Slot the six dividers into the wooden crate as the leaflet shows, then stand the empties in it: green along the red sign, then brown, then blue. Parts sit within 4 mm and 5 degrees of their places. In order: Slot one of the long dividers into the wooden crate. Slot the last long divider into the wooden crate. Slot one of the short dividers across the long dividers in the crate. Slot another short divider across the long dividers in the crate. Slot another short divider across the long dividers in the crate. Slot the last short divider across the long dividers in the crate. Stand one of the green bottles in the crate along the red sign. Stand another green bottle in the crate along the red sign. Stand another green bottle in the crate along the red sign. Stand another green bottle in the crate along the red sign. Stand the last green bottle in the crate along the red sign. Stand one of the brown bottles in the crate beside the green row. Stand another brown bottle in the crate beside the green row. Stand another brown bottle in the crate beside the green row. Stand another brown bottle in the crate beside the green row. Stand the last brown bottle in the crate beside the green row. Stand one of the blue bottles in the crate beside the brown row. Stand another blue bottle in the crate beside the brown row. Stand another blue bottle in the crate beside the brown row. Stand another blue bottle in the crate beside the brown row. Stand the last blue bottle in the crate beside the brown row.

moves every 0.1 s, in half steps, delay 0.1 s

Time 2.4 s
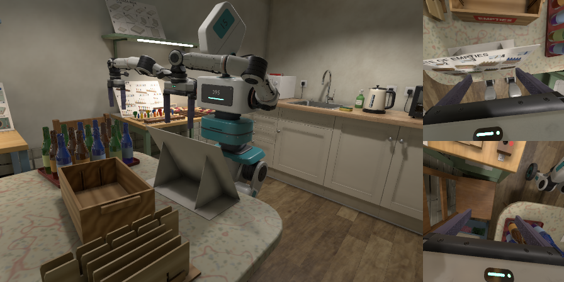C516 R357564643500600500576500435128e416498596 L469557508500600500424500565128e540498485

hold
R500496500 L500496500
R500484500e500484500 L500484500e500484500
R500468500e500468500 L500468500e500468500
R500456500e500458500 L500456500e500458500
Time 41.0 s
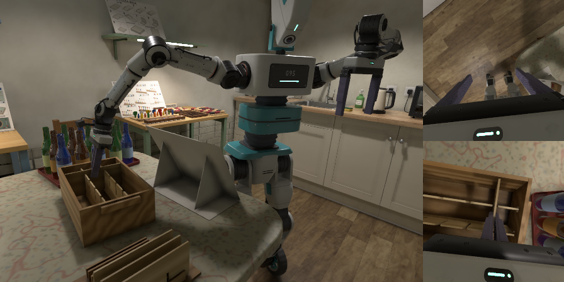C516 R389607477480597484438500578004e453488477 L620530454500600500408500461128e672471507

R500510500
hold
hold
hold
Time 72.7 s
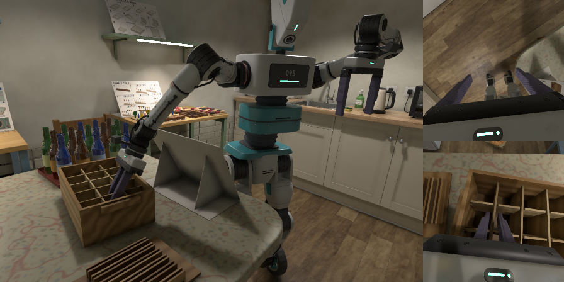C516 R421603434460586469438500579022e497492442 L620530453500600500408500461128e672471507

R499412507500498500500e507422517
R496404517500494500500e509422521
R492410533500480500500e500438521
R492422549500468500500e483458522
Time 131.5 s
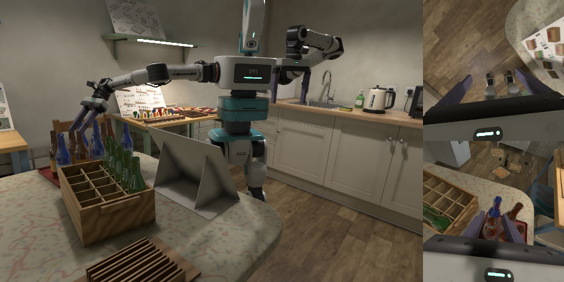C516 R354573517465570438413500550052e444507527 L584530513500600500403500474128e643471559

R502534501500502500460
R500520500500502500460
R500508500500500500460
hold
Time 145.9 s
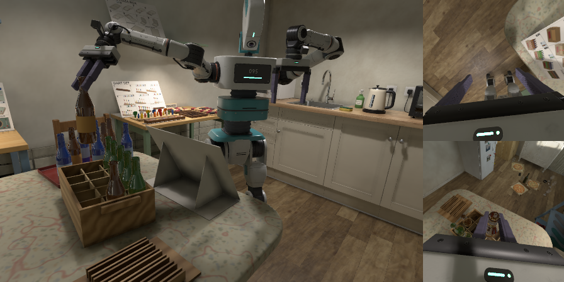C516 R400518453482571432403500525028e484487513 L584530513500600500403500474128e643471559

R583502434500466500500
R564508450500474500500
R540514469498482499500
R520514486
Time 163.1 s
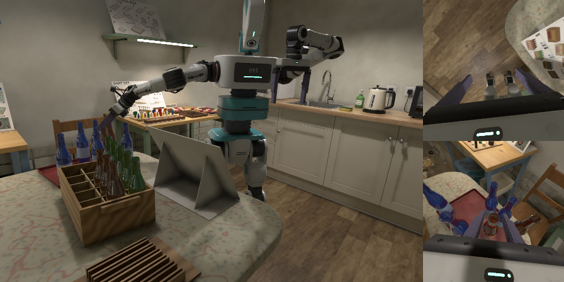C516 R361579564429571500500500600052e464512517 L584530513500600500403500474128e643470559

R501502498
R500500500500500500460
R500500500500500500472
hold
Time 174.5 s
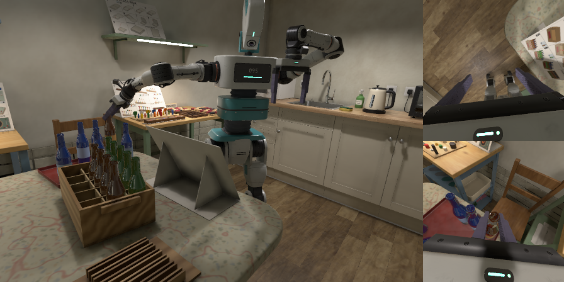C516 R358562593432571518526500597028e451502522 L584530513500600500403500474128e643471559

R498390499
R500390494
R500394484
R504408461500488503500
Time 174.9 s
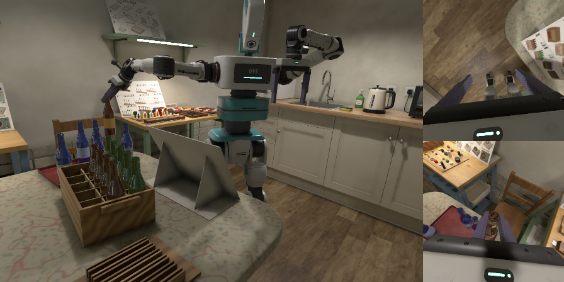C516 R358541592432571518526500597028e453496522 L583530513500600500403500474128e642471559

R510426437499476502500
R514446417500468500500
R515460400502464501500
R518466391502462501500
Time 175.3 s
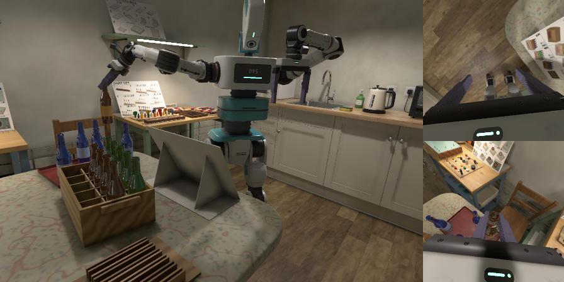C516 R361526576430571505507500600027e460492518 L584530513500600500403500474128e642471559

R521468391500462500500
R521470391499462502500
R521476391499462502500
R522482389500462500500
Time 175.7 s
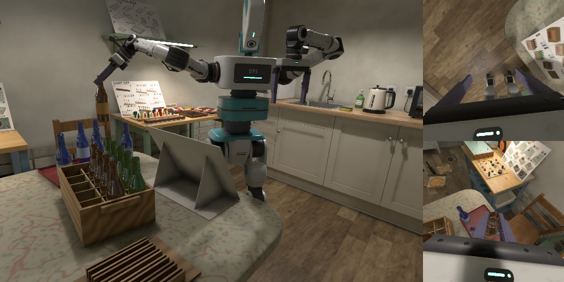C516 R366519552431570485479500598027e470489515 L584530513500600500403500474128e642471559

R523488388500462500500
R524494386498462499500
R524498386498462499500
R524498386500462500500
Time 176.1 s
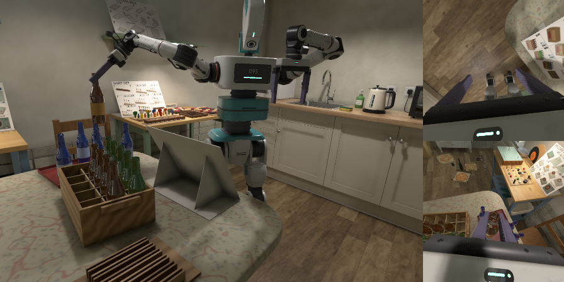C516 R372517524440571464449500586027e477487514 L584530513500600500403500474128e643471559

R526500388500462500500
R527500389499462502500
R526498390499462502500
R526500393500464500500
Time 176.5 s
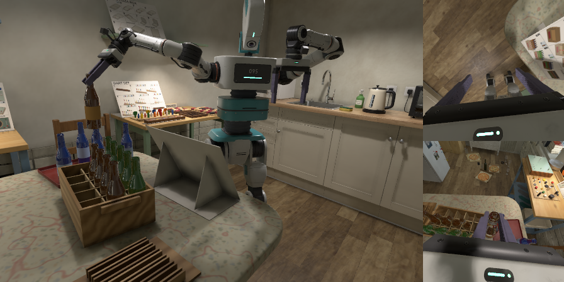C516 R377518502450571450429500570028e480486514 L584530513500600500403500474128e643471559

R525502400498466499500
R520508425498474499500
R512514452500484500500
R506514478499492502500
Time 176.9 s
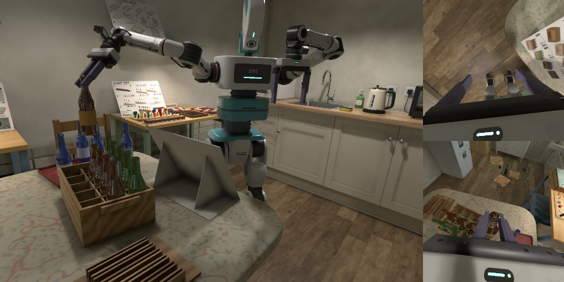C516 R382520482464571440414500551027e480486514 L584530513500600500403500474128e643471559

R502510494
R500504500500500500500
hold
hold
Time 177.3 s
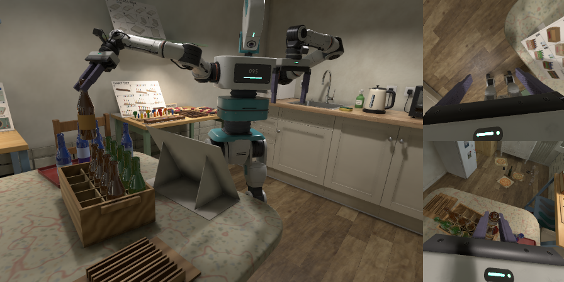C516 R382521481464571439414500550027e480487514 L584530513500600500403500474128e643471559

hold
hold
R502520501
R502546501
R502572501
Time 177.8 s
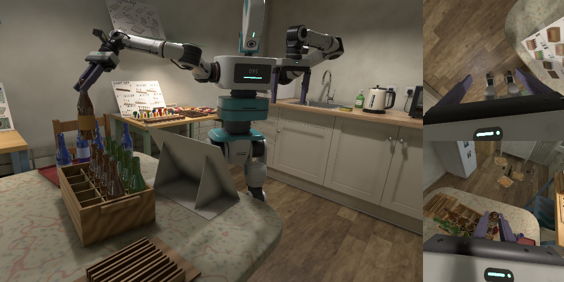C516 R382526481464570439414500551027e480490513 L584530513500600500403500474128e643471559

R502590501
R502598501
R502602501
R500604503
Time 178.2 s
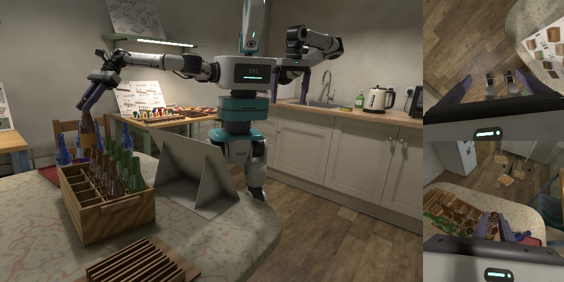C516 R382544481464570439414500550028e481500512 L584530513500600500403500474128e643471559

R500604503
R502600501
R502592501e495540503
R502570501
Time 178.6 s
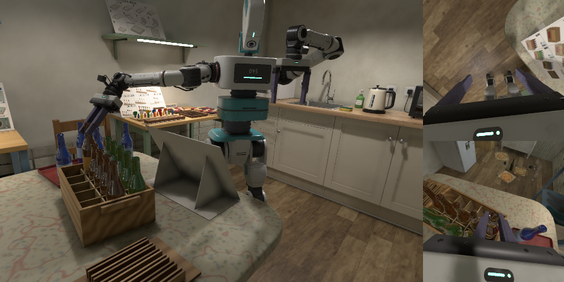C516 R382570481464570439414500551028e480511512 L584530513500600500403500474128e643471559

R502550501
R502534501
R500522500500500500525
R500510500
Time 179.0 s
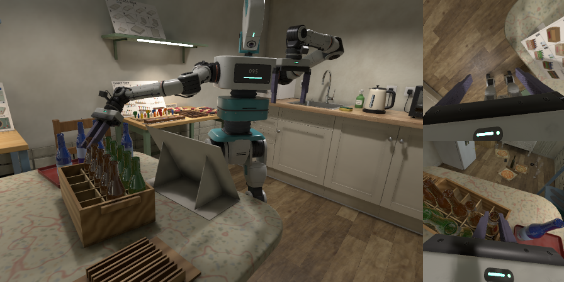C516 R382579481464570439414500551028e479515513 L584530513500600500403500474128e643471559

hold
hold
hold
hold
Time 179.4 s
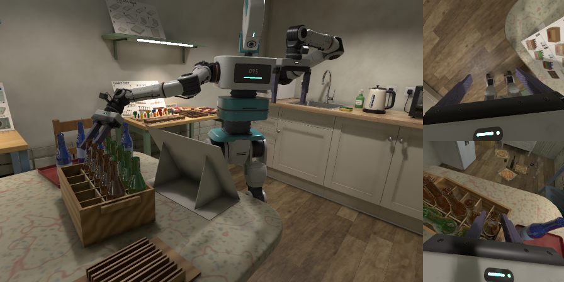C516 R382579481464570439414500551053e479515513 L584530513500600500403500474128e643471559

hold
hold
R500472500
R497442500
R484430510500506500500
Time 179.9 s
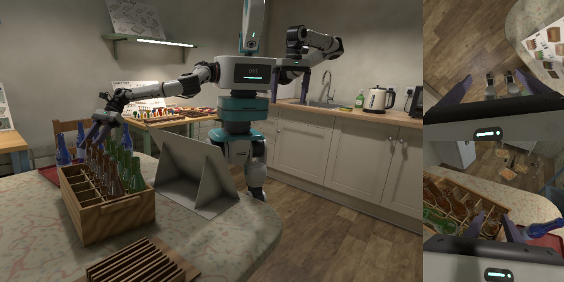C516 R382575481464570439414500551053e480512512 L583530513500600500403500474128e643471559

R463434521500514500500
R434460533500524500500
R412488543500532500500
R403500551500534500500e446498514
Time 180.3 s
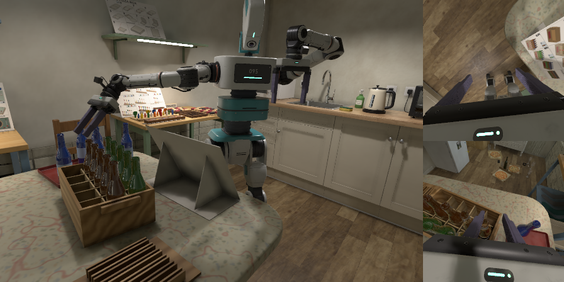C516 R372564487456571444421500562053e474508513 L584530513500600500403500474128e643471559

R402502552500536500500e443498517
R407504552500536500500e447502518
R414504547502532501500e452506519
R433504537500526503500e463504515
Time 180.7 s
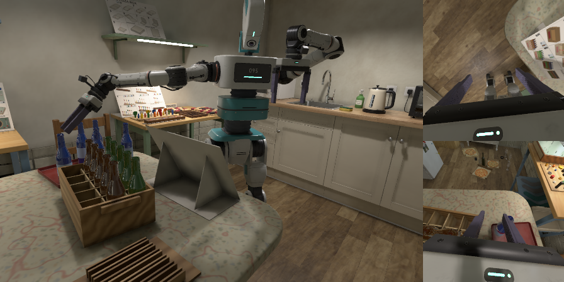C516 R351564498444571458440500580053e461508517 L584530513500600500403500474128e643471559

R454504526499518502500e477504512
R474504515500510500500
R486502507
hold
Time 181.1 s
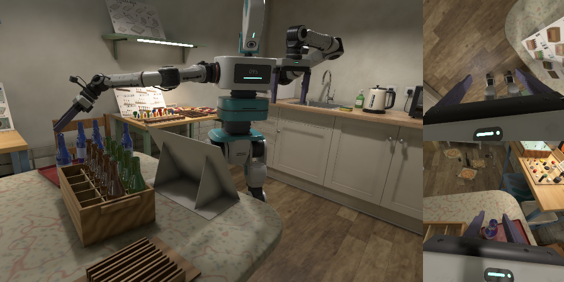C516 R341565503439571465450500587053e457509519 L584530513500600500403500474128e643471559

R500502500
hold
R501500498500502500500
hold
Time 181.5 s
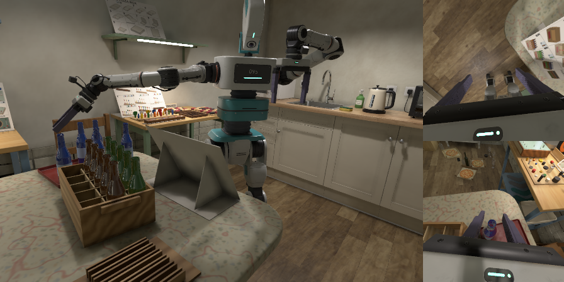C516 R341565503439571465450500587053e457509519 L584530513500600500403500474128e642471559

R500500500
hold
hold
R500518500
R500538500
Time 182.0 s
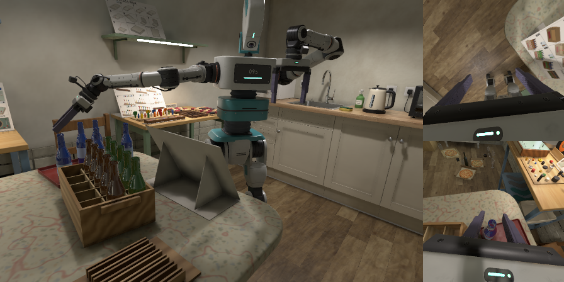C516 R341566503439571465451500587053e457510519 L584530513500600500403500474128e642471559

R497548500
R500548500
R500542500
R501534498500500500460
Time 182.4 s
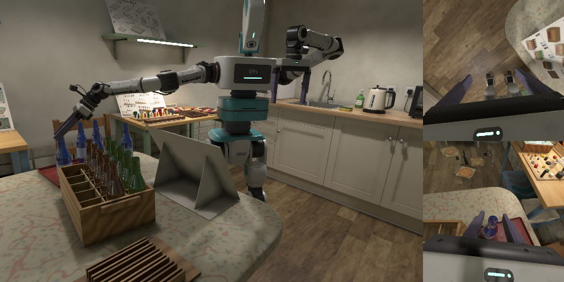C516 R341576503439571465451500587053e456515520 L584530513500600500403500474128e642471559

R499520502500500500460
R500508500500498500460
R502502501500500500460
R502502501500500500472
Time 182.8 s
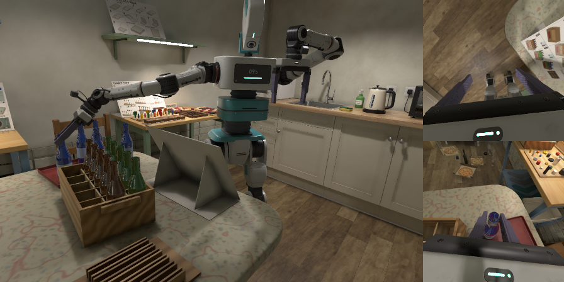C516 R341580503439571465450500587028e456516521 L584530513500600500403500474128e642471559

hold
hold
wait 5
R501470498
R502436494
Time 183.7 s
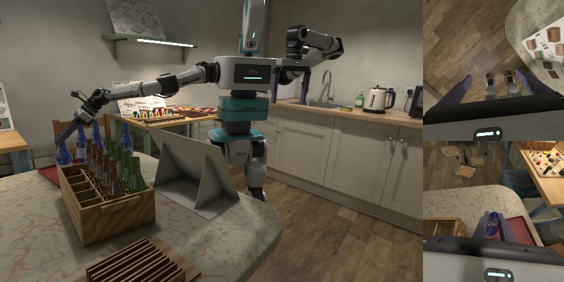C516 R341578503439571465450500587027e456515520 L583530513500600500403500474128e642471559

R510408485500496500500
R521396473499490502500
R531398461499486502500
R539406449499482502500e526450488
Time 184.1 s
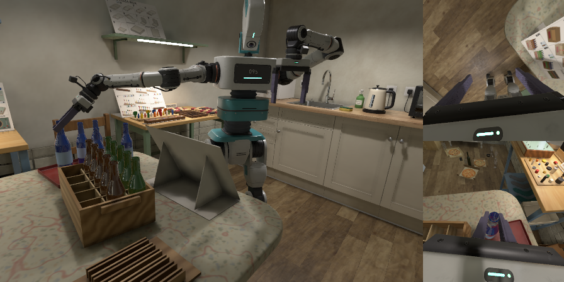C516 R346556497442571461445500583027e460505518 L584530513500600500403500474128e642471559

R547416437499480502500
R553428430499478502500
R560444422500478500500
R565458416500480500500
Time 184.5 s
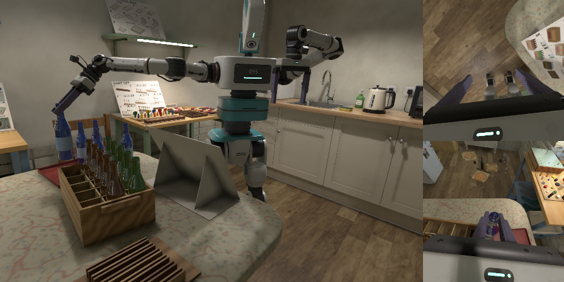C516 R356542485447571453434500575027e467497515 L584530513500600500403500474128e642471559

R567466413499480502500
R570470413499480502500
R570470413500480500500
R570470413500478500500
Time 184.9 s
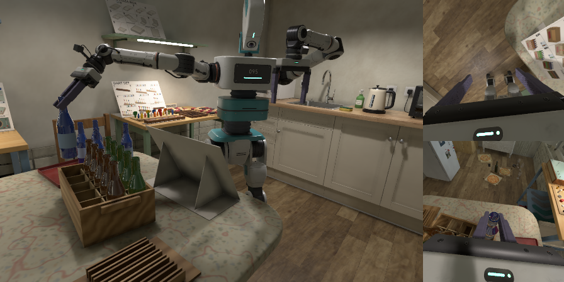C516 R371535465455571446423500564027e476495513 L584530513500600500403500474128e642471559

R569470414500478500500
R569470414498480499500
R570470413497480500500
R570470413499480502500
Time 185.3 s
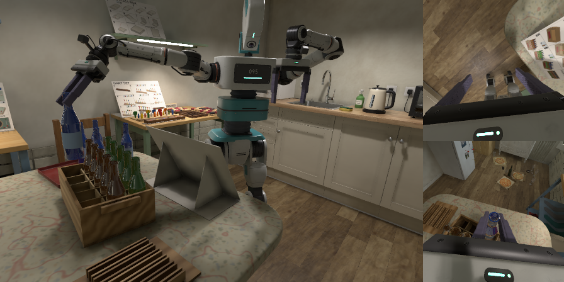C516 R389528444465571438413500549027e481492513 L584530513500600500403500474128e642471559

R569470414500480500500
R569468414500478500500
R569470417497480500500
R565474422497482500500
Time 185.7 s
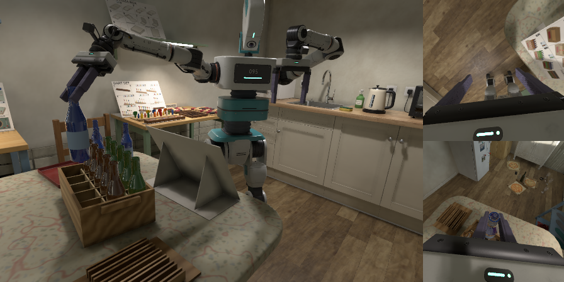C516 R402522427474571435407500537027e480489513 L584530513500600500403500474128e642471559

R553486435498484499500
R538498453498488499500
R519504475499492502500
R508508491
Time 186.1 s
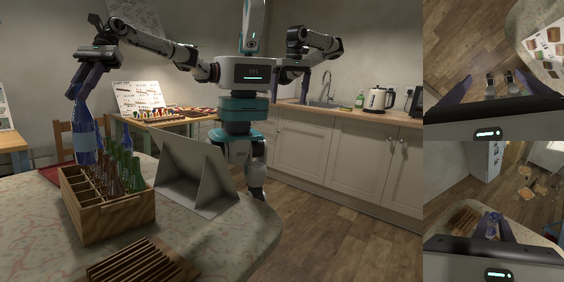C516 R413520414481571432404500527027e476489514 L583530513500600500403500474128e643471559

hold
hold
hold
hold
hold
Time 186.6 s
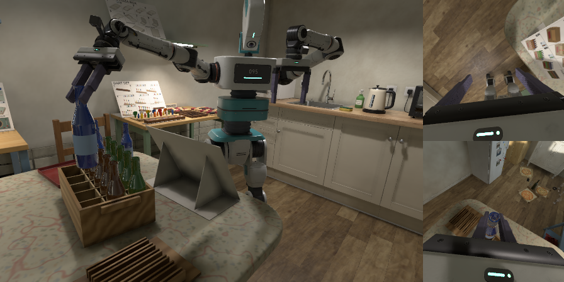C516 R413521414481571432403500526027e476490514 L584530513500600500403500474128e642471559

R499520502
R500544500
R501572498
R501590498
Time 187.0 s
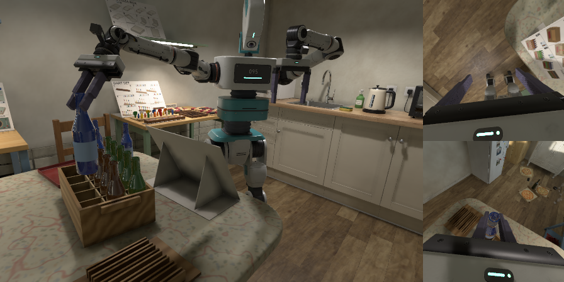C516 R413533414481570431403500526027e478494513 L584530513500600500403500474128e642471559

R500600500
R500602503
R502602501
R502602501
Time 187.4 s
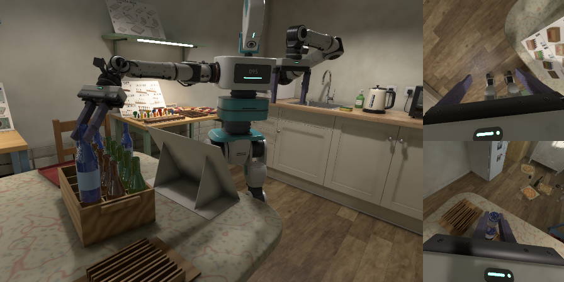C516 R413556414481570431403500526027e480506512 L584530513500600500403500474128e642471559

R500600503
R499592502
R499572502
R502550501
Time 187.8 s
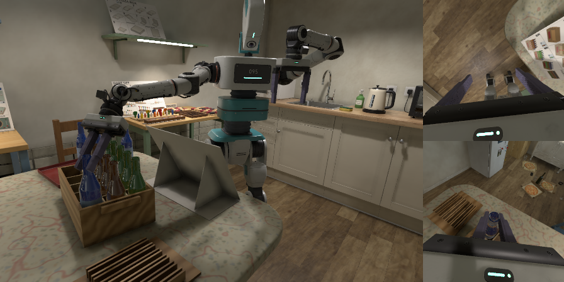C516 R413573414481570431403500526027e478516513 L583530513500600500403500474128e643471559

R502532501
R502522501501500498525
hold
R499502502
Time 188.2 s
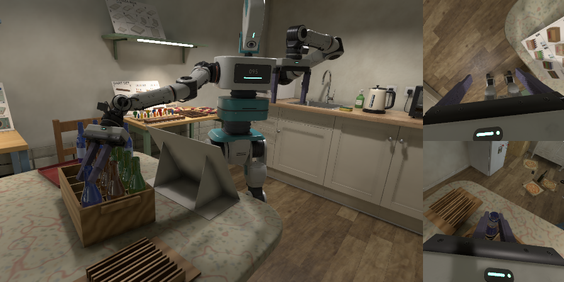C516 R413579414482571432403500526027e477519514 L584530513500600500403500474128e643471559

hold
hold
hold
hold
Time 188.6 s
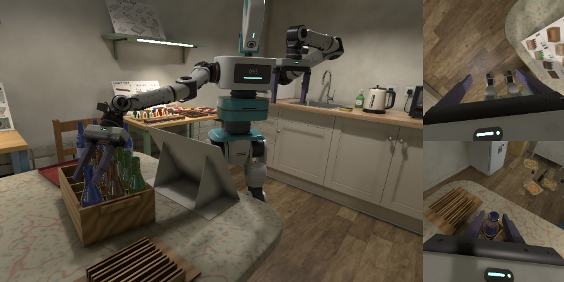C516 R413579414482571432403500526052e476519514 L584530513500600500403500474128e643471559

hold
R500470500
R500440503500502500500
R493428520500508500500
R482436542500516500500
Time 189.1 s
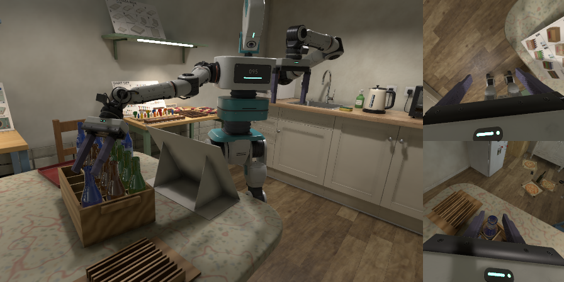C516 R412568416480571432404500529052e481514512 L584530513500600500403500474128e642471559

R471460567500526500500
R462486586500534500500
R457500598500536500500
R458504601500538500500
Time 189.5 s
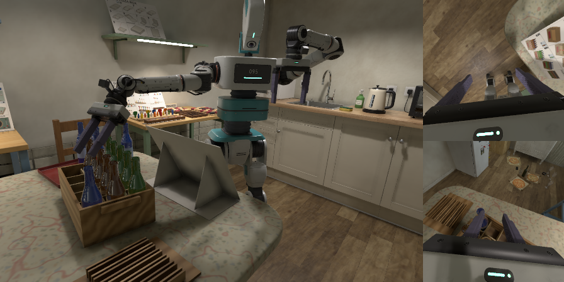C516 R405563433465570438413500549052e494511511 L584530513500600500403500474128e642471559

R456504602503538500500
R458504604503538500500
R458502604502538501500e524498503
R459502602502538501500
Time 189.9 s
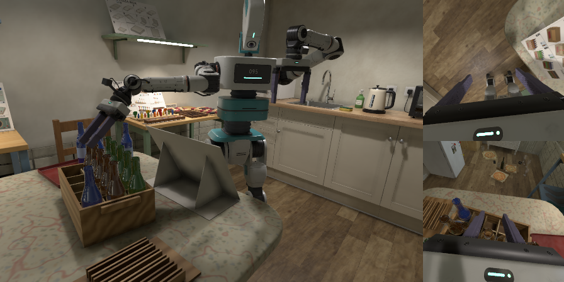C516 R395563456449570450430500572052e501512512 L584530513500600500403500474128e642471559

R458502604501540498500
R458504604501538498500
R459502602502538501500
R461500603502538501500e496496499
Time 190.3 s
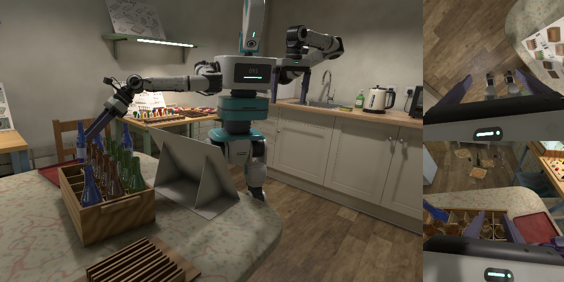C516 R386563478437570467454500589052e503512512 L584530513500600500403500474128e643471559

R462500602501538498500
R461500603501538498500
R462504605502538501500
R463506603502538501500
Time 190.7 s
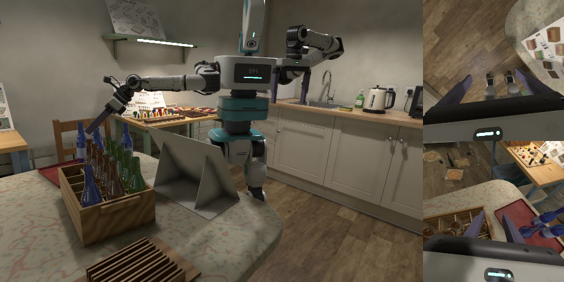C516 R376564504430570489485500599052e499512512 L584530513500600500403500474128e643471559

R463504603500538500500
R463504603500538500500e464500498
R466506600500536500500
R470504593500534500500
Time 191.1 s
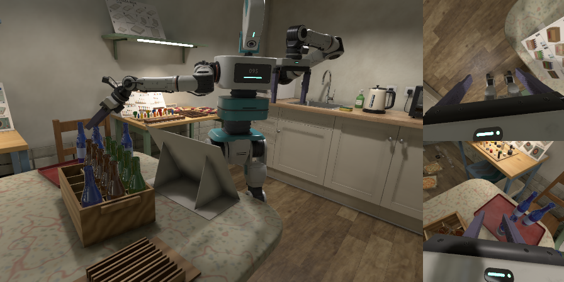C516 R368565526430571508513501599052e492513512 L584530513500600500403500474128e643471559

R476504577503528500500
R483504557503520500500
R490502533500512500500
R495500515
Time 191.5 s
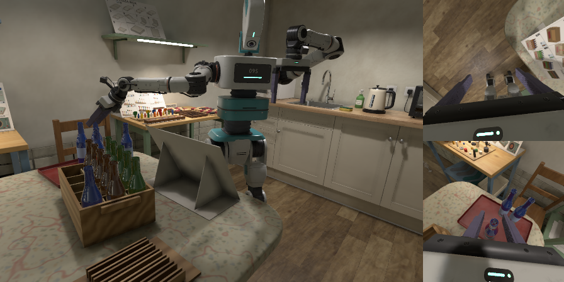C516 R365565536431571518525500597052e485514512 L584530513500600500403500474128e643471559

R498500506500502500500
hold
hold
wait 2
R501518498
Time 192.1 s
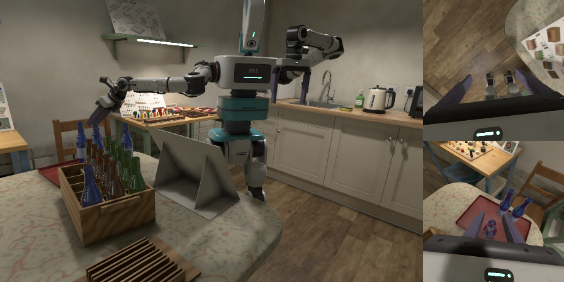C516 R365565537432571519526500596052e485514512 L584530513500600500403500474128e643471559

R498538499
R498548499
R499548502
R500542500
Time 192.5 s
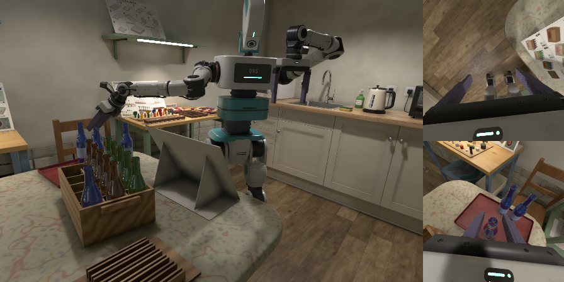C516 R365575537432571519526500596052e485519513 L584530513500600500403500474128e643471559

R500534500500500500460
R500520500500500500460
R500508500500500500460
hold
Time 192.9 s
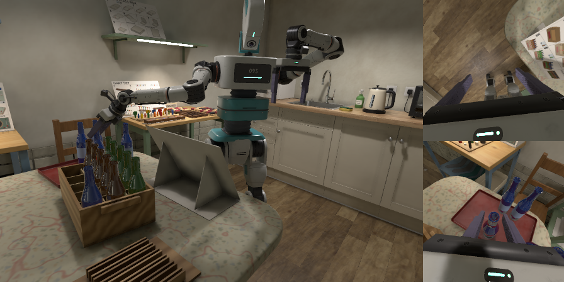C516 R365580537432571519526500596032e484522514 L584530513500600500403500474128e643471559

R500500500500500500468
hold
hold
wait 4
R501470498
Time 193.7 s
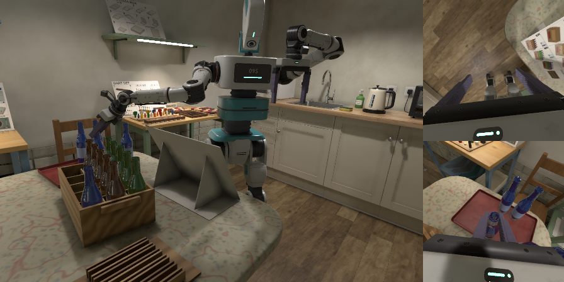C516 R365580537432571519526500596027e484522514 L584530513500600500403500474128e643471559

R502438494500498500500
R506412481500494500500
R509402468500488500500
R514402454499480502500
